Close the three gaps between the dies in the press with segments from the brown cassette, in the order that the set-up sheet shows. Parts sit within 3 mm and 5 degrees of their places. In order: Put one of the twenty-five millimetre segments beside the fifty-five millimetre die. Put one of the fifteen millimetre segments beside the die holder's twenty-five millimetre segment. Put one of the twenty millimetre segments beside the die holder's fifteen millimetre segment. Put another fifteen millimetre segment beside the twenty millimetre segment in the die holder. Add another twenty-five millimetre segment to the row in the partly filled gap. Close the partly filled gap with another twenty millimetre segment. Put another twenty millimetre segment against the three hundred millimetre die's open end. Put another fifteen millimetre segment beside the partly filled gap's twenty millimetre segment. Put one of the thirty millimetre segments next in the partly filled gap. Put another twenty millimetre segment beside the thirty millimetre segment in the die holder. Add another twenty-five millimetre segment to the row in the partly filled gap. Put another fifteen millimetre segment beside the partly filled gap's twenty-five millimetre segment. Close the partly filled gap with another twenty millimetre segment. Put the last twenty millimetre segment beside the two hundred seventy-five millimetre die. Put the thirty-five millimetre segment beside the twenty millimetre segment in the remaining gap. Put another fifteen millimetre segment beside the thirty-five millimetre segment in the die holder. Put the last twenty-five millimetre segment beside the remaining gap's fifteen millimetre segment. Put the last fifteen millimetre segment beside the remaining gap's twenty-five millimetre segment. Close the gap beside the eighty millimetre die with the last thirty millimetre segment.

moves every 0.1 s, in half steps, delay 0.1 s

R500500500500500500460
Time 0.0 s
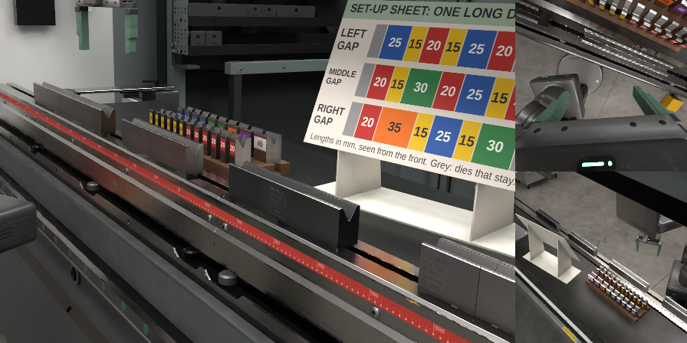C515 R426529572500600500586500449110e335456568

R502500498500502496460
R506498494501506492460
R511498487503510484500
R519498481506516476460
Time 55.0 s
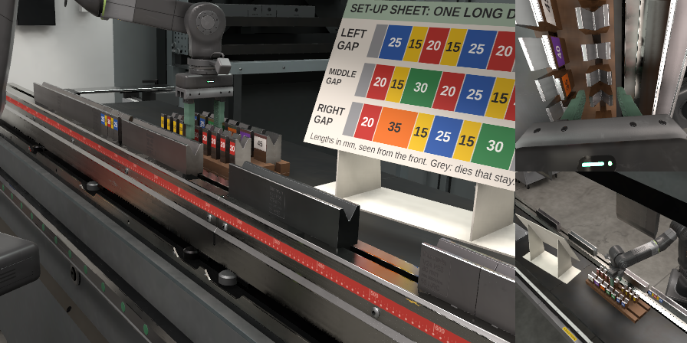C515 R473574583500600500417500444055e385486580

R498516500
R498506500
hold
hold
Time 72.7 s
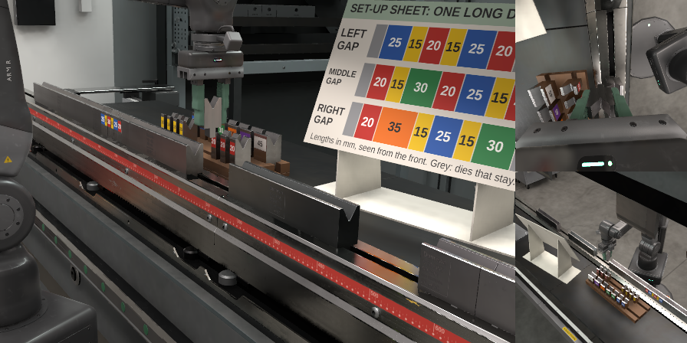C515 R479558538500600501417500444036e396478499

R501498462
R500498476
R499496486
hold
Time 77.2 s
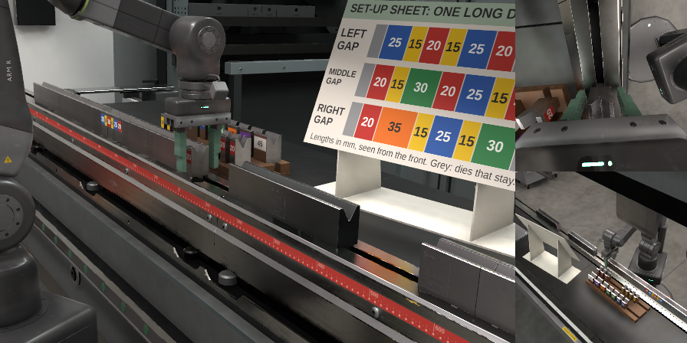C515 R473575537500600500417500444055e397478501

R498434502
R495442514
R490458529
R486474551
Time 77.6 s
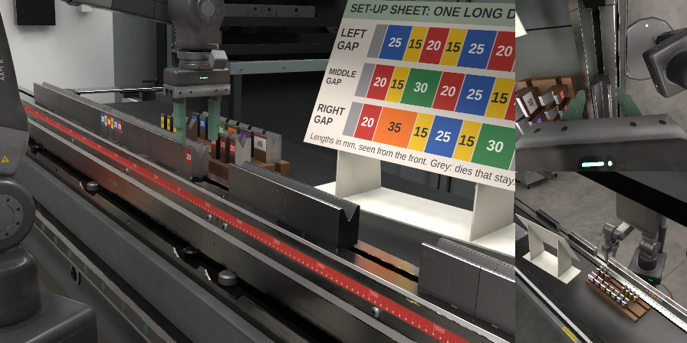C515 R472564540500600500417500444055e394478498

R479488570
R474496586
R470500594
R471500598
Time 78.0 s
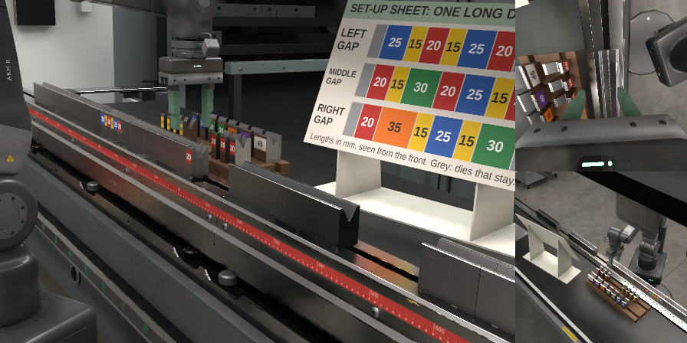C515 R468562555500600499417500444055e396478501

R471500600
R471500600
R471500598
R471500598
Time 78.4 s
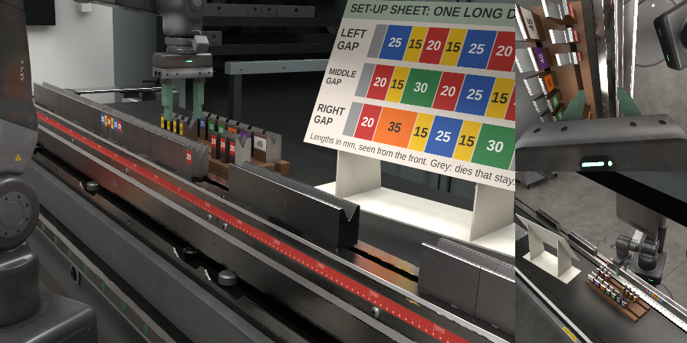C515 R462562576500600499417500444055e401479509

R471500598
R469500598
R471500596
R474500588
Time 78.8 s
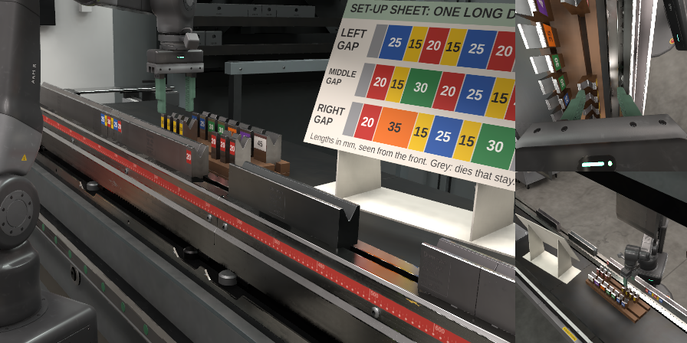C515 R455562600500600499417500444055e405482526

R477500574
R482498555
R487498537
R494498523
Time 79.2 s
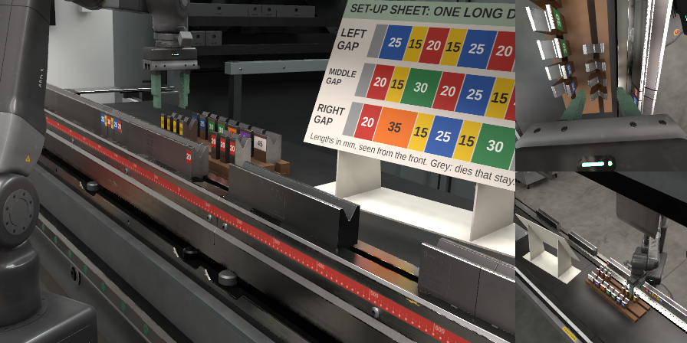C515 R451562613500600499417500444055e406485533

R497500512
hold
R498498498
hold
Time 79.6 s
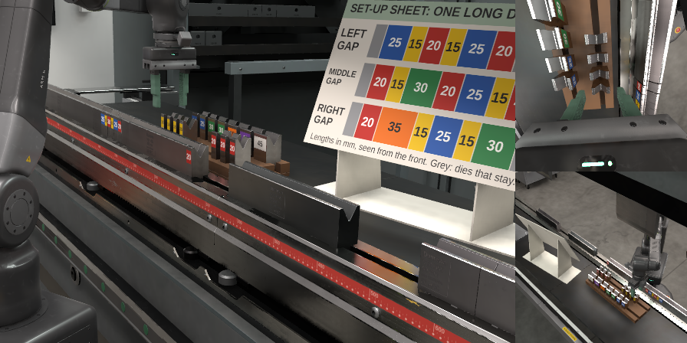C515 R451562615500600500417500444055e406486536

hold
hold
R500498498
hold
R502498496
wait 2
R498498498
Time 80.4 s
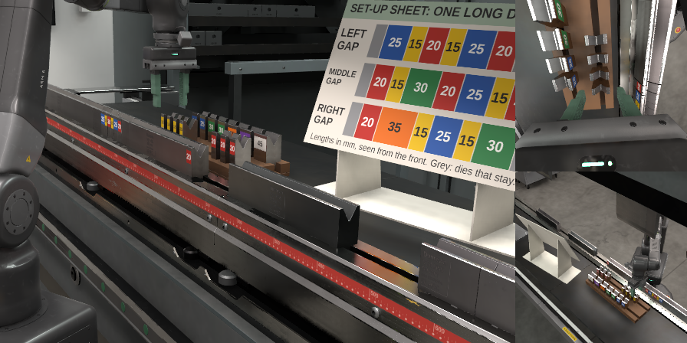C515 R451562615500600500417500444055e406486536

hold
R500504498
R500518500
R500536500
R500552498
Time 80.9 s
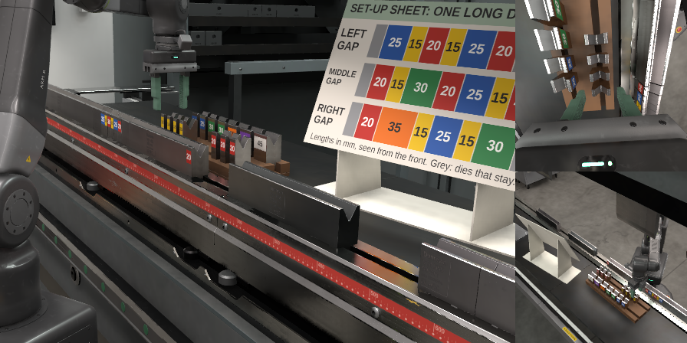C515 R451565615500600500417500444055e406486536

R500556498
R500550498
R498538498
R498522498
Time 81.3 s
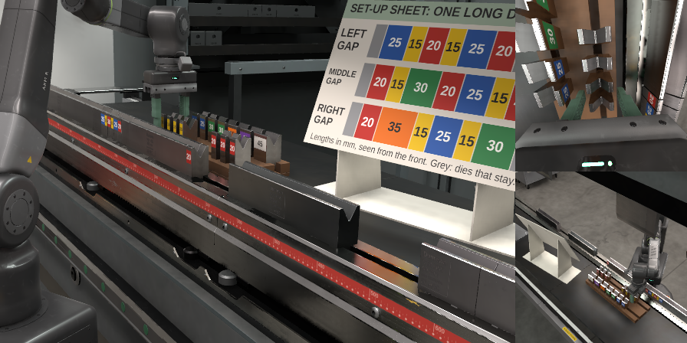C515 R451577615500600500417500444055e408488540

R500510498
R500502498
hold
R500498498500500500460
R500498498500500500460
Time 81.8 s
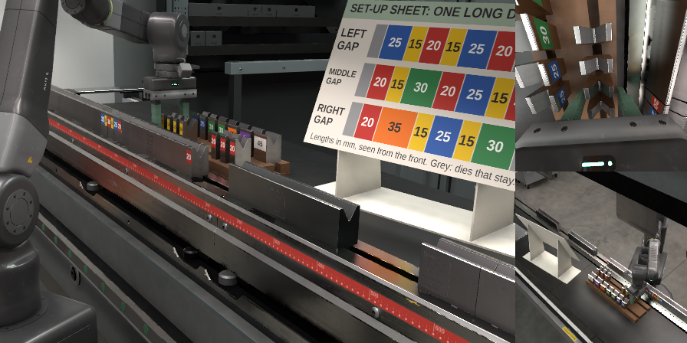C515 R451579615500600500417500444055e408488540

R500500498500500500460
hold
R498498498500500500460
hold
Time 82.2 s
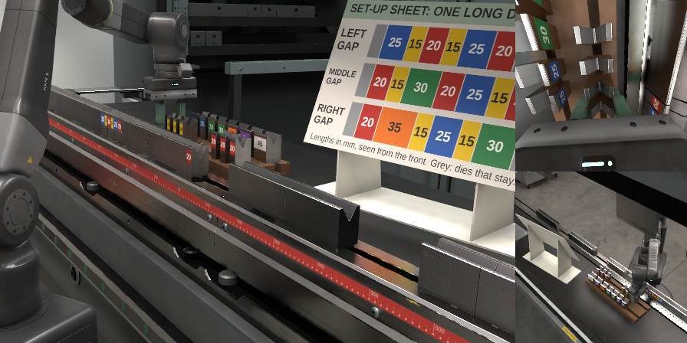C515 R451579615500600499417500444036e408488540

R500496498
R500486498
R500472498
R498452498
R500436496
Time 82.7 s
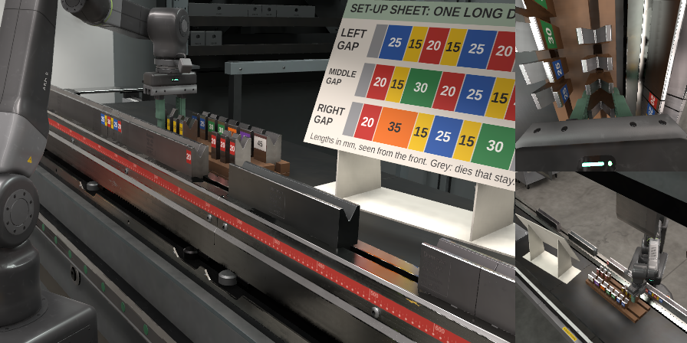C515 R451573615500600499417500444036e407487539

R500428498
R500430498
R500446498
R500466498
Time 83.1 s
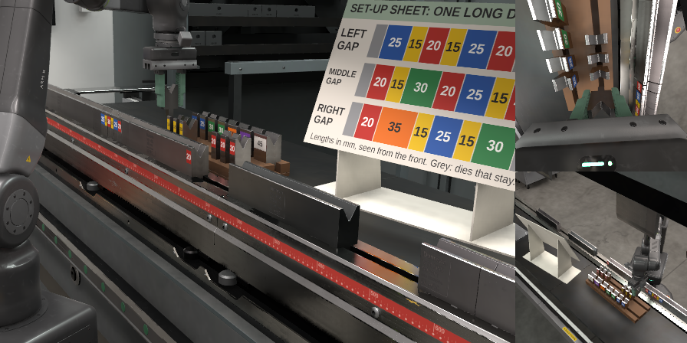C515 R451560615500600500417500444036e406486536

R500484498
R498492498
hold
hold
